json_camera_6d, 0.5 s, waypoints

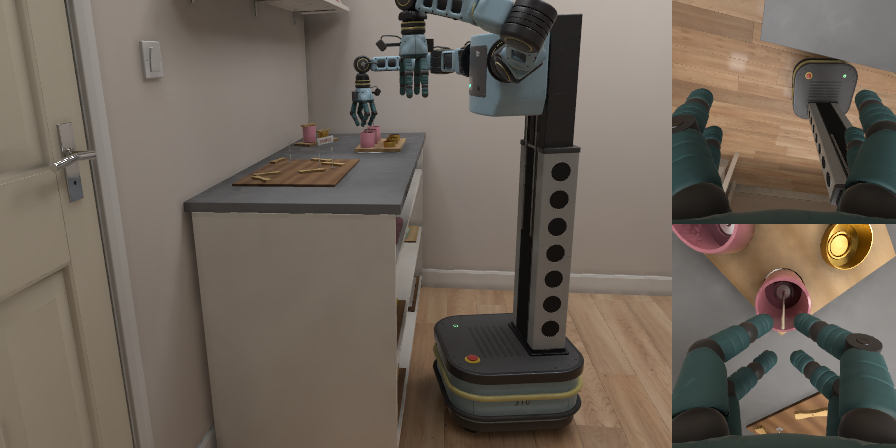R 109 -400 2261, 4 96 27, 65 18 -74, 16, tips 18 -16 131, 19 16 131, -19 13 130, -19 -14 130. L 193 -331 1429, 4 96 27, -2 -27 96, 112, tips 19 66 131, 19 -66 131, -19 -66 131, -19 66 131. Base. Camera 1171, -4 -96 -27
{"right": {"position": [0.109, -0.400, 2.261], "rotation": [0.758, -0.204, 0.619, 0.651, 0.182, -0.737], "gripper": 0.016, "thumb": [0.018, -0.016, 0.131], "index": [0.019, 0.016, 0.131], "middle": [-0.019, 0.013, 0.130], "ring": [-0.019, -0.014, 0.130]}, "left": {"position": [0.193, -0.331, 1.429], "rotation": [-0.999, 0.042, -0.005, -0.016, -0.271, 0.963], "gripper": 0.112, "thumb": [0.019, 0.066, 0.131], "index": [0.019, -0.066, 0.131], "middle": [-0.019, -0.066, 0.131], "ring": [-0.019, 0.066, 0.131]}, "base": [0.000, 0.000, 0.000]}

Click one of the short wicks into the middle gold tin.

{"right": {"position": [0.107, -0.427, 2.253], "rotation": [0.758, -0.205, 0.619, 0.651, 0.183, -0.737], "gripper": 0.017, "thumb": [0.018, -0.016, 0.131], "index": [0.019, 0.017, 0.132], "middle": [-0.019, 0.016, 0.131], "ring": [-0.019, -0.016, 0.131]}, "left": {"position": [0.193, -0.331, 1.429], "rotation": [-0.999, 0.042, -0.005, -0.016, -0.271, 0.962], "gripper": 0.112, "thumb": [0.019, 0.066, 0.131], "index": [0.019, -0.066, 0.131], "middle": [-0.019, -0.066, 0.131], "ring": [-0.019, 0.066, 0.131]}, "base": [0.000, 0.000, 0.000]}
